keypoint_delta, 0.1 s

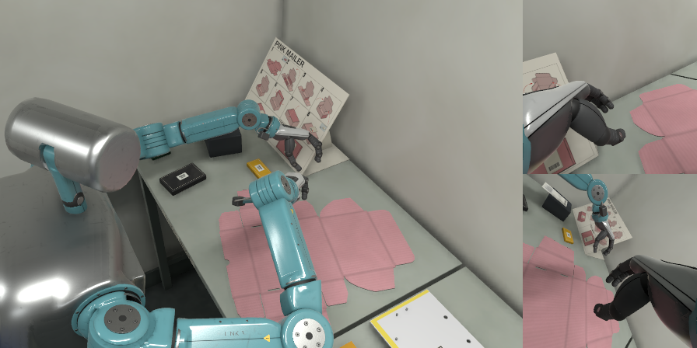R 85 832 821, 22 97 13, 33 -19 92, 50, tips 16 17 124, 21 81 125, 4 84 125. L 136 914 1082, 36 86 -35, -89 20 -41, 47, tips 16 -19 124, 21 -80 125, 4 -83 125. Base. Camera 1037, 0 66 75, 100 0 0

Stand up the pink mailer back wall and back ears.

R510514476515501498499494523t500491501i500504501 L500500500489503495511498505t499510500i500496500m500499500
